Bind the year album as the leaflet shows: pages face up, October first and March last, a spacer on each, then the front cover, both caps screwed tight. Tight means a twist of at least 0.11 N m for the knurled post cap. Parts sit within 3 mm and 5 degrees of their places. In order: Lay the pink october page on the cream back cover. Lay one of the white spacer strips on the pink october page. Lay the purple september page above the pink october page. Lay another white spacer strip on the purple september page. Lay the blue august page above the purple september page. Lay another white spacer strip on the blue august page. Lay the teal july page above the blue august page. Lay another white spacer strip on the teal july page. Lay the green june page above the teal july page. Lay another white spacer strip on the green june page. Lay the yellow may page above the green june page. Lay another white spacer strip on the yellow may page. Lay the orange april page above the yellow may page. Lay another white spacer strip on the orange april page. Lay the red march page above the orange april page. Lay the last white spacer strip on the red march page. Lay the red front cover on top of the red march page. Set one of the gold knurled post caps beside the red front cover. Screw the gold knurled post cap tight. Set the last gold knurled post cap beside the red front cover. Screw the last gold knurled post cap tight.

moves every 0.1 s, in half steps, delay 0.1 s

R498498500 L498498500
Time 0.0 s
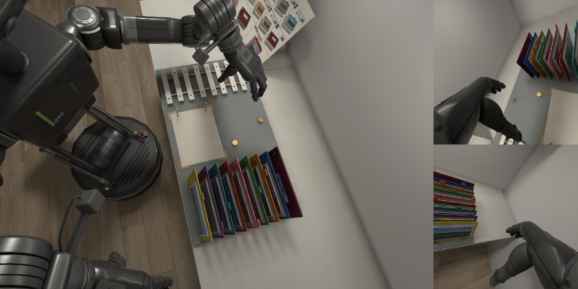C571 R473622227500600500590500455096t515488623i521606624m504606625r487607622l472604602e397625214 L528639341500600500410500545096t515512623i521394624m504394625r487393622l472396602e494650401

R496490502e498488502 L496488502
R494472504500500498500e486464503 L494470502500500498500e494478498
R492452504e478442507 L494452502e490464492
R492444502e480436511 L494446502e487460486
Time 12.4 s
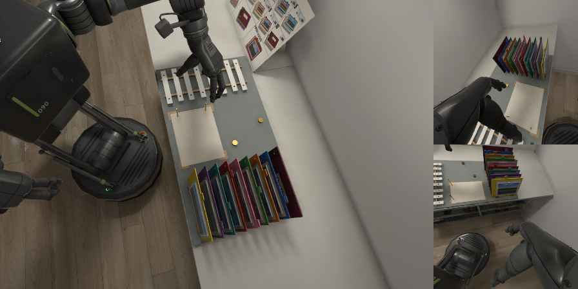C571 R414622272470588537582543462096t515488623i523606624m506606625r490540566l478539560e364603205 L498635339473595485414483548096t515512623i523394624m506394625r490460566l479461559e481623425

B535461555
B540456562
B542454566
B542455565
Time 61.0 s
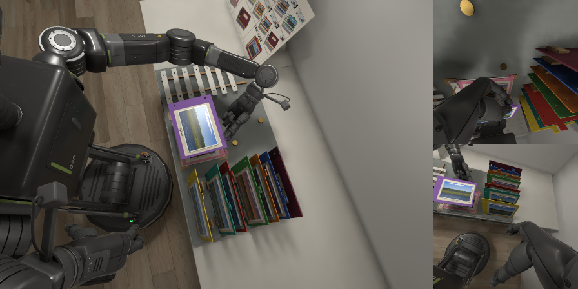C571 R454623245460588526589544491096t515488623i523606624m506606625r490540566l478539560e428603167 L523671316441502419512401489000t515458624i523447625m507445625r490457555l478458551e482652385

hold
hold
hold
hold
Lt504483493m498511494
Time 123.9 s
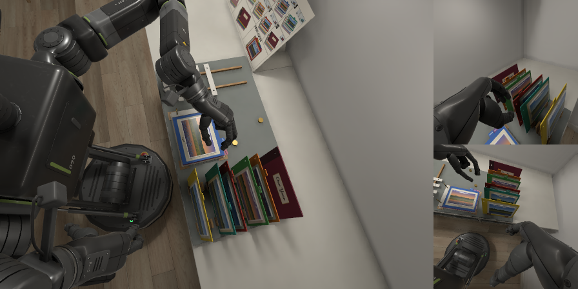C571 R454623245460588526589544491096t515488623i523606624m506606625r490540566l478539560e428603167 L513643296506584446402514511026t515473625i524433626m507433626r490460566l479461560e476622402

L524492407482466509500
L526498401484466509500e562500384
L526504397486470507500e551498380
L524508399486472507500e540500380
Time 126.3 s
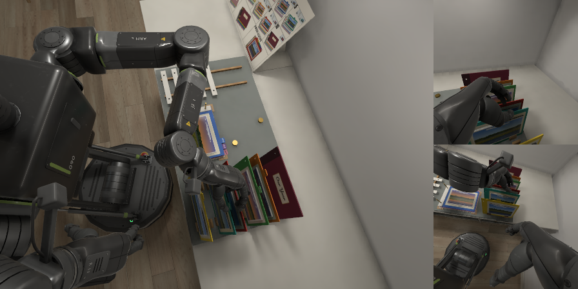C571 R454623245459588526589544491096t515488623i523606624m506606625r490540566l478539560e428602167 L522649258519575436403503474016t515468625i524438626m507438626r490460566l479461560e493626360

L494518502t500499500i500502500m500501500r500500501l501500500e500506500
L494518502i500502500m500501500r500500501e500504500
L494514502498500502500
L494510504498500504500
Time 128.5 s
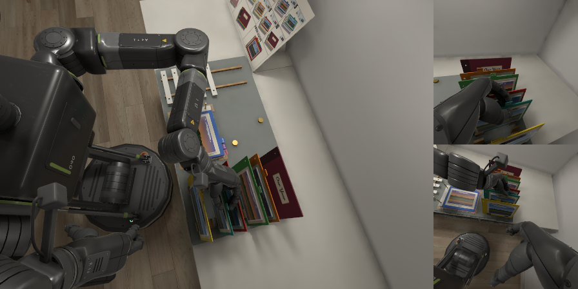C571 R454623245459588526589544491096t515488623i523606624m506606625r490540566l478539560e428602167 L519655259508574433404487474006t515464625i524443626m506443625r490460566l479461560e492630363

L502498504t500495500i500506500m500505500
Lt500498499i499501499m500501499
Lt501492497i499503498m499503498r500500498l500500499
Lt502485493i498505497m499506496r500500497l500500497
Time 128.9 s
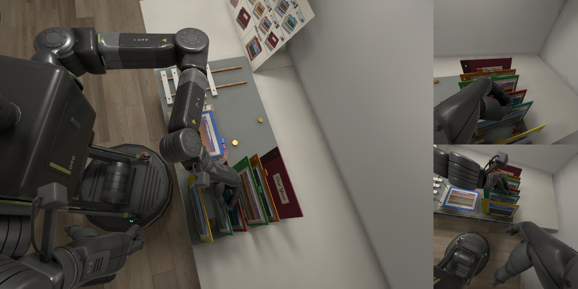C571 R454623245459588526589544491096t515488623i523606624m506606625r490540566l478539560e428602167 L519655260508574433404487474000t515461625i524446626m506446625r490460566l479461560e492630363

Lt502482493i498508497m499508496r500500497
L498496502t502484493r500500497l501500497
L500488502i498509497r500500497
L500478504m500508496r500500497l501499498
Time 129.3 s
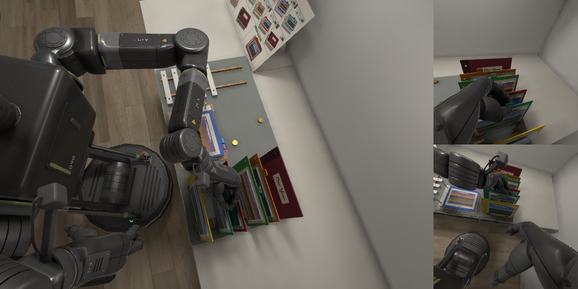C571 R454623245459588526589544491096t515488623i523606624m506606625r490540566l478539560e428602167 L519655260508574433404487474000t515458624i523446625m506446625r490460562l479461556e492630363

L502462506r500500497l500500498
L503452514e500468508
L499448530r500499497l500500498
L492448548
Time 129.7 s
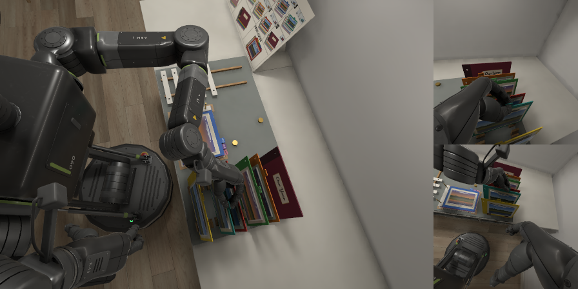C571 R454623245459588526589544491096t515488623i523606624m506606625r490540566l478539560e428603167 L520648261508574433404487474000t515459624i523447625m506447625r490460559l479461554e492625365

L485456573
L477466591t502484494r499499499l500499499
L474474605e468492595
L472478607e460494598
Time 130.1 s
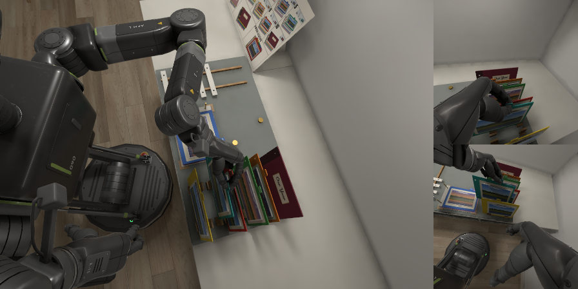C571 R454623245459588526589544491096t515488623i523606624m506606625r490540566l478539560e428603167 L517640276509573433404487474000t515459624i523447625m506447625r490459557l479460552e488623381

L472478609r500499499l500499499e450494602
L474482605500502504500
L480482597500502506500
L487486587498500510500
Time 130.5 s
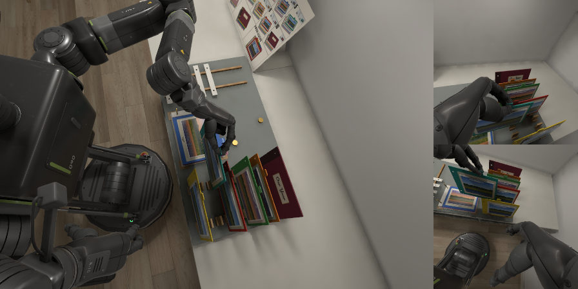C571 R454623245459588526589544491096t515488623i523606624m506606625r490540566l478539560e428603167 L512636298507573433404486475000t515459624i523447625m506447625r490458556l478459551e477623401

L501488568497500518500
L514492550495500526500
L525496535493500532500
L529502525493500536500
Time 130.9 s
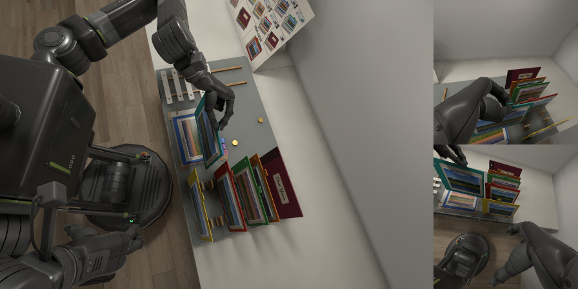C571 R454623245460588526589544491096t515488623i523606624m506606625r490540566l478539560e428603167 L513634311497572430407472475000t515459624i523447625m506447625r490458556l478459551e471624408

L531506521491500538500
L529510519491500538500
L527516519491500536500
L523522517491500536500e508508492
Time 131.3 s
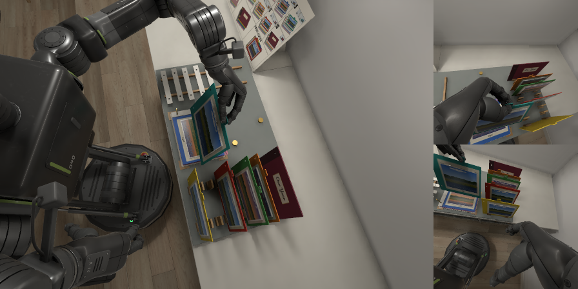C571 R454623245460588526589544491096t515488623i523606624m506606625r490540566l478539560e428602167 L518636315479564426418447477000t515459624i523447625m506447625r490458556l478459551e472626407

L521528519491498536500
L521530519491498538500
L517534517491500538500
L513536516491500536500
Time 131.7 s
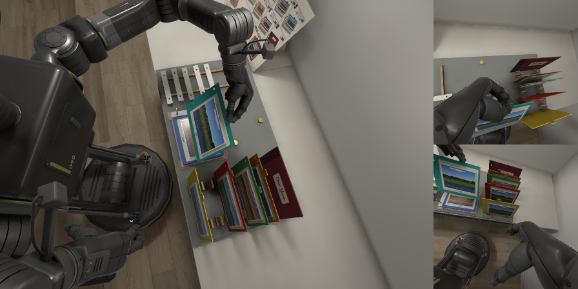C571 R454623245460588526589544491096t515488623i523606624m506606625r490540566l478539560e428602167 L522641318464552423435426481000t515459624i523448625m506447625r490458556l478459551e474629405

L511540516493500536500
L507542516493500538500
L503544514491500538500
L501546514491498536500
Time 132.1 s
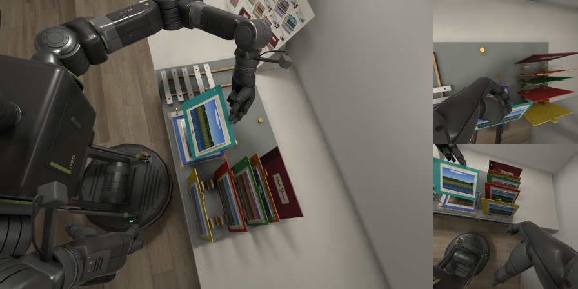C571 R454623245460588526589544491096t515488623i523606624m506606625r490540566l478539560e428602167 L524649321452536420458411485000t515459624i523448625m506446625r490458556l478459551e476634402

L496550512491500536500t501484493i499506497r500499500
L492552512491500538500
L488556510491500538500
L486558511491500536500
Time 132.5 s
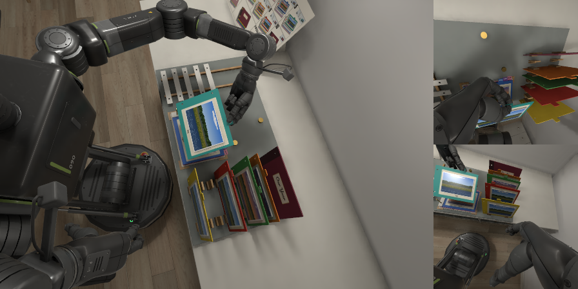C571 R454623245460588526589544491096t515488623i523606624m506606625r490540566l478539560e428602167 L523659324445517418483402491000t514459624i523448625m506446625r490457556l478459551e477641399

L486554509493500532500
L486546509495500528500e502522490
L488532504497500522500
L492520504497500514500
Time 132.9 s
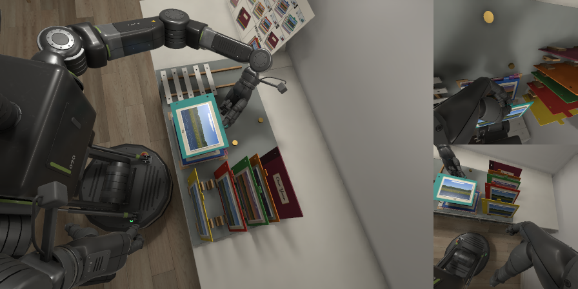C571 R454623245459588526589544491096t515488623i523606624m506606625r490540566l478539560e428603167 L521669325443501418505400496000t514459624i523448625m506446625r490457556l478459551e477646397

hold
L498502502500500502500
hold
hold
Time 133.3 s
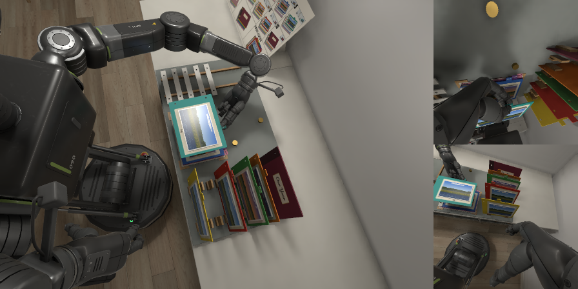C571 R454623245460588526589544491096t515488623i523606624m506606625r490540566l478539560e428603167 L520671326443497418510401497000t514459624i523448625m506446625r490457556l478459551e477647396

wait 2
L498498498t503484494m499509496
hold
L498498498
hold
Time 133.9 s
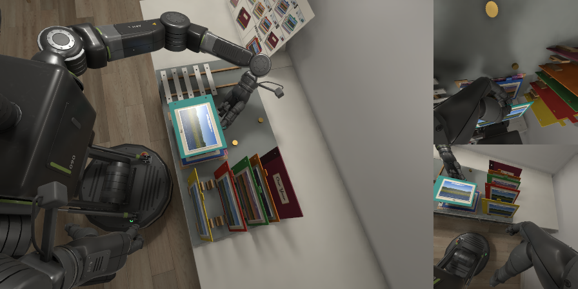C571 R454623245459588526589544491096t515488623i523606624m506606625r490540566l478539560e428603167 L520671326443497418510401497000t514459624i523448625m506446625r490457556l478459551e478647396

hold
L498504500
L498510498498500502500
L500518498
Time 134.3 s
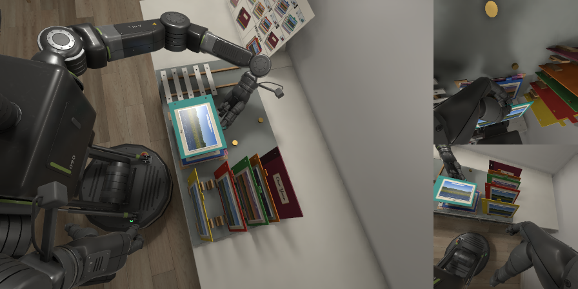C571 R454623245459588526589544491096t515488623i523606624m506606625r490540566l478539560e428603167 L520672325443497418510401497000t515459624i523448625m506446625r490457556l478459551e478647396

L500522498498502502500
L500524500
L498520500500502502500
L498512500
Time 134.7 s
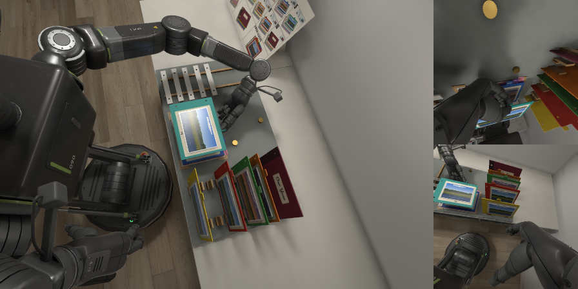C571 R454623245459588526589544491096t515488623i523606624m506606625r490540566l478539560e428603167 L521677325442495419511401498000t515459624i523448625m506446625r490457556l478459551e478650394

L498506500
L498502500
hold
hold
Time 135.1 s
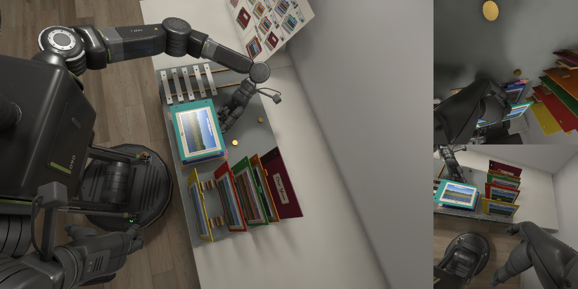C571 R454623245459588526589544491096t515488623i523606624m506606625r490540566l478539560e428603167 L521679325442495419512401498000t515459624i523448625m506446625r490457556l478459551e478650394

hold
hold
L498498500i499505498m499510495
L498500502
L498502502
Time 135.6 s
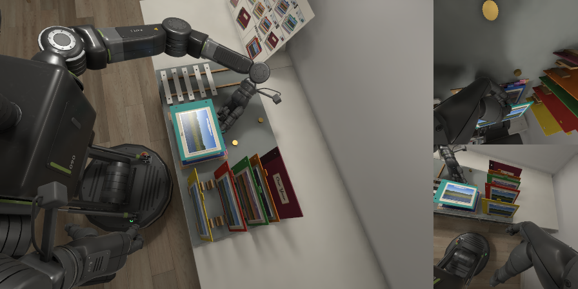C571 R454623245459588526589544491096t515488623i523606624m506606625r490540566l478539560e428603167 L521679325442495419511401498000t515459624i524448625m506446625r490457556l478459551e478650394

L500504502
L500504502498500500500
L498504502
L498506502
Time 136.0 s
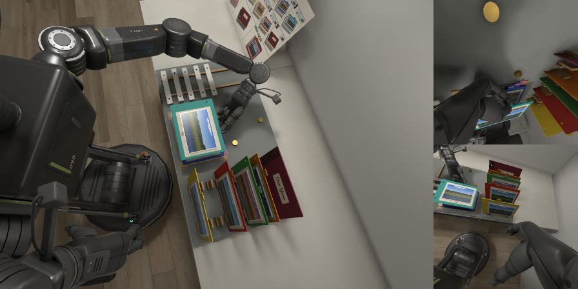C571 R454623245459588526589544491096t515488623i523606624m506606625r490540566l478539560e428603167 L521680325442495419511401498000t515459624i524448625m506446625r490457556l478459551e478651393

L498506500
L498508500
L498508500
L498508500
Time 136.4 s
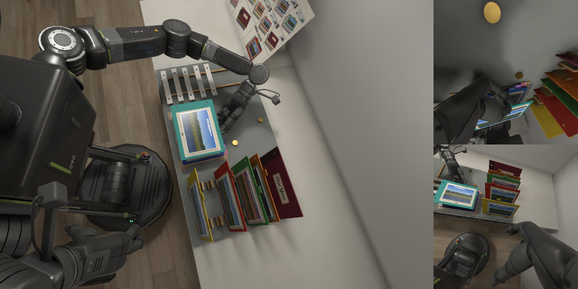C571 R454623245459588526589544491096t515488623i523606624m506606625r490540566l478539560e428603167 L521682326442495419512401498000t515459624i524447625m506447625r490457556l478459551e478652393

L498504500
L498502500
hold
hold
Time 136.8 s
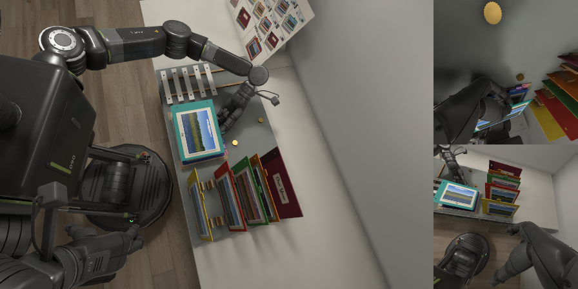C571 R454623245459588526589544491096t515488623i523606624m506606625r490540566l478539560e428603167 L521683325442495419512401498000t515459624i524447625m506447625r490457556l478459551e478652393

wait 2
L498494502
L498488502
L498484500
L498482500
